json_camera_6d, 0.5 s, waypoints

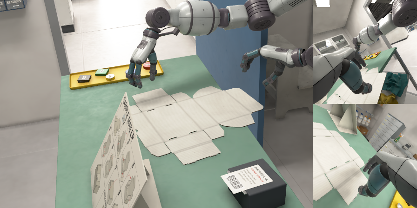R -45 -97 1658, 7 87 48, -69 39 -60, 56, tips 21 20 153, 30 96 154, 6 97 154. L 371 -111 1521, -38 61 69, 76 64 -14, 68, tips 22 -14 153, 30 -102 155, 6 -103 154. Base. Camera 1675, -9 -86 -50
{"right": {"position": [-0.045, -0.097, 1.658], "rotation": [0.716, 0.292, -0.635, -0.695, 0.390, -0.604], "gripper": 0.056, "thumb": [0.021, 0.020, 0.153], "index": [0.030, 0.096, 0.154], "middle": [0.006, 0.097, 0.154]}, "left": {"position": [0.371, -0.111, 1.521], "rotation": [0.528, -0.468, 0.709, 0.758, 0.637, -0.144], "gripper": 0.068, "thumb": [0.022, -0.014, 0.153], "index": [0.030, -0.102, 0.155], "middle": [0.006, -0.103, 0.154]}, "base": [0.000, 0.000, 0.000]}

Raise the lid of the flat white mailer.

{"right": {"position": [-0.045, -0.097, 1.657], "rotation": [0.716, 0.292, -0.634, -0.695, 0.389, -0.605], "gripper": 0.056, "thumb": [0.021, 0.019, 0.153], "index": [0.030, 0.096, 0.154], "middle": [0.006, 0.097, 0.154]}, "left": {"position": [0.375, -0.104, 1.536], "rotation": [0.541, -0.467, 0.699, 0.743, 0.655, -0.138], "gripper": 0.068, "thumb": [0.022, -0.013, 0.153], "index": [0.030, -0.102, 0.155], "middle": [0.006, -0.102, 0.154]}, "base": [0.000, 0.000, 0.000]}
